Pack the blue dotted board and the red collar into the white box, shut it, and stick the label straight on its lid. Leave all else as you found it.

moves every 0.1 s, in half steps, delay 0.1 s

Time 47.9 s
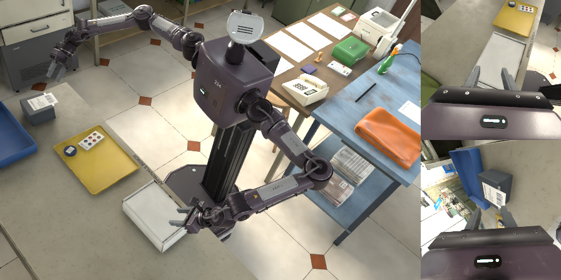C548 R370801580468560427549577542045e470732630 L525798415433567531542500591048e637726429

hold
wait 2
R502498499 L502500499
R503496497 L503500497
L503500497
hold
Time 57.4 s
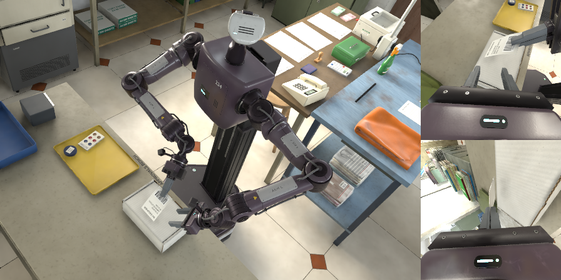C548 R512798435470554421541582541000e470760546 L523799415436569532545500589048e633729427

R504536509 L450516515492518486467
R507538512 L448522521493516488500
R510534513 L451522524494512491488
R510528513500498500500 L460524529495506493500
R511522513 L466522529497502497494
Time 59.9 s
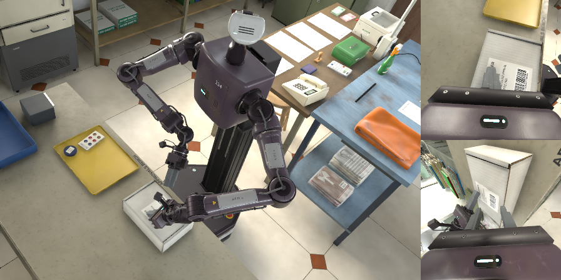C548 R514806458484562423540575553043e462760564 L501818427446576536556500583000e609745419

R444456570517480489500e479488588
R447458566515482490503e478466573 L504506505
R461470548512488491500 L513492516
R479482528509492494500 L526478528
R493492514 L532482532
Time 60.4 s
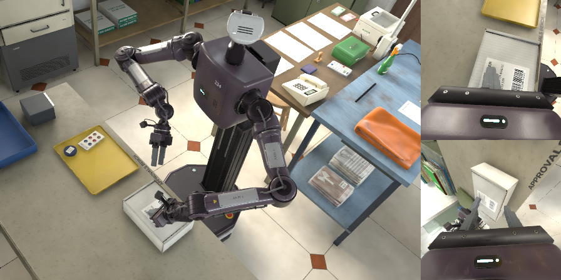C548 R502797472500571430537565566060e457754581 L504817430447577536556500583000e612743420

L533500534
L520516524
L508522510
R499500503 L501516502
L501506504
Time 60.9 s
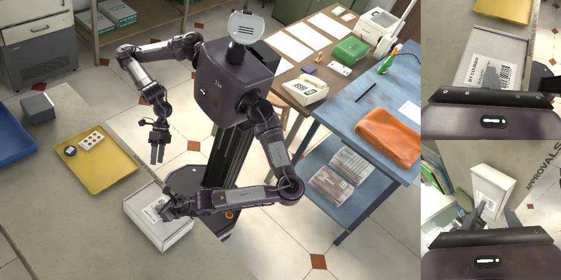C548 R502796472501572430537564567060e457754581 L508819434446576536556500583000e616742421

L508494510
L518480519
L527482530
L534496536
L523512525
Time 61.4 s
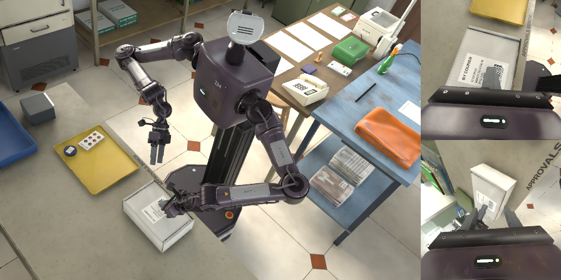C548 R502796472501572431537564567060e457754581 L514817440447577536556500583000e622739422

L508522510
L501518502
hold
hold
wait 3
R500500500
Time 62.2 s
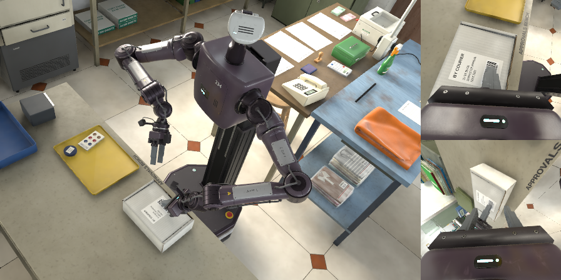C548 R502797472501572431537564567060e457754581 L515819441446576536556500583000e622740422

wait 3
L504490500499500498510
L509470494499498498518
L516444481500492500500
L531430469500486500535
L542434455500476500500
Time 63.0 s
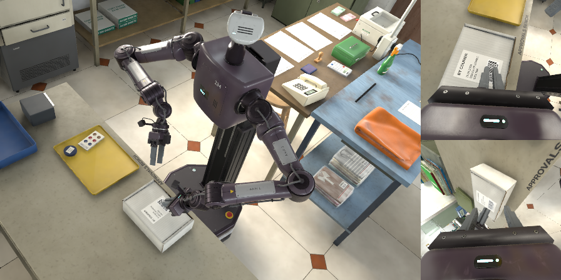C548 R502797472501572431537564567060e457754581 L517811437446577534552500585022e628733424

R501498504 L548444442500468500522
L549452440500466500500
L545454441498466501510
L537462453500472500500e538472530
L528472467500480500500
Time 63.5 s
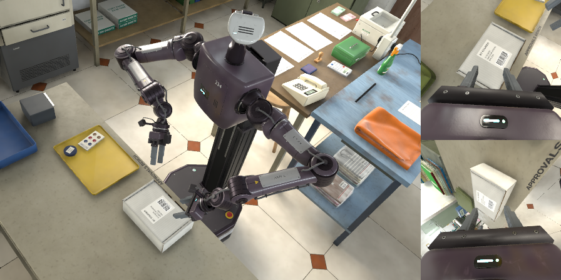C548 R502797472501572431537564567060e457754581 L530797421438577516525500597059e643720434

L515484483500490500500
L508492493500496500500
hold
hold
hold
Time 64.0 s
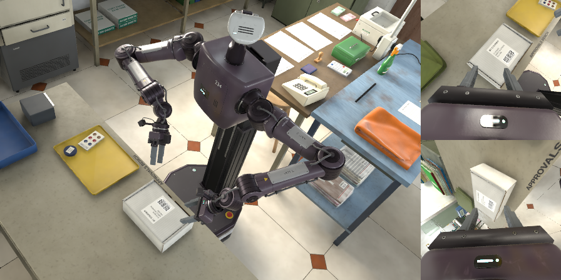C548 R502797472501572431537564567060e457754581 L533794418437577512518500598059e645719436

hold
hold
L500498506
hold
L500498504
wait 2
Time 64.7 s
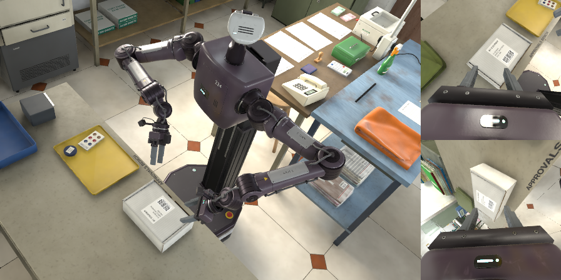C548 R502797472501572431537564567060e457754581 L533794418437577512518500598059e645719436

hold
hold
hold
hold
hold
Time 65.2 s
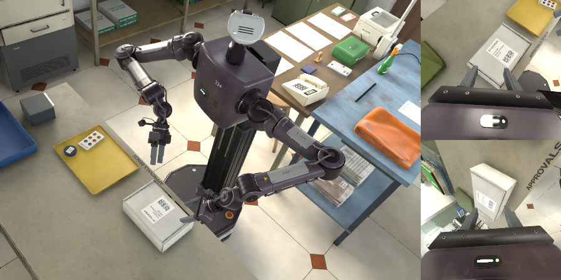C548 R502797472501572431537564567060e457754581 L533794418437577512518500598059e645719436

hold
hold
hold
hold
hold
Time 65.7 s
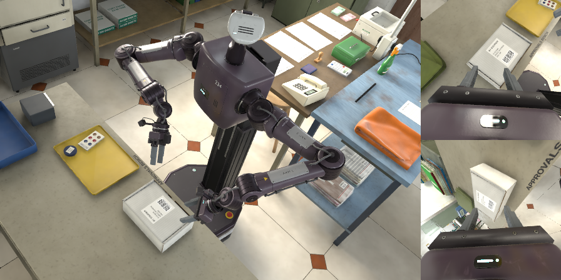C548 R502797472501572431537564567060e457754581 L533794418437577512518500598059e645719436

done
